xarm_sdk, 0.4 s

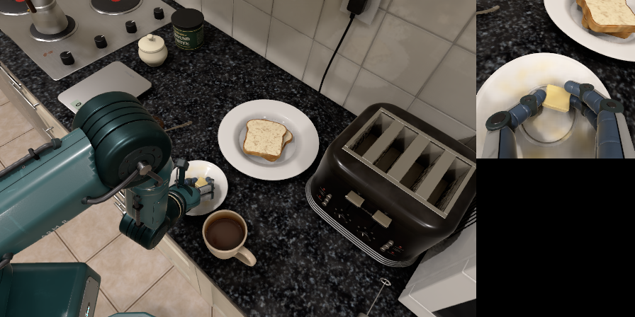R 292 433 23, 37 72 -59, 93 -33 18, 21, tips 0 -18 121, 10 16 122, -10 20 123. Camera 340 48 697, 5 56 -83, 100 -3 5
arm.set_servo_cartesian([292.4, 433.2, 22.5, 162.8, -51.8, 84.1])
arm.set_gripper_position(170)
arm.move_thumb(0.0, -17.6, 121.3)
arm.move_index(9.7, 16.0, 122.2)
arm.move_middle(-9.7, 20.1, 123.2)

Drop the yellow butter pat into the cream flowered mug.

arm.set_servo_cartesian([294.7, 427.9, 61.7, 164.4, -54.0, 83.7])
arm.set_gripper_position(45)
arm.move_thumb(0.0, -15.0, 120.5)
arm.move_index(9.7, 16.5, 122.1)
arm.move_middle(-9.7, 15.9, 122.3)
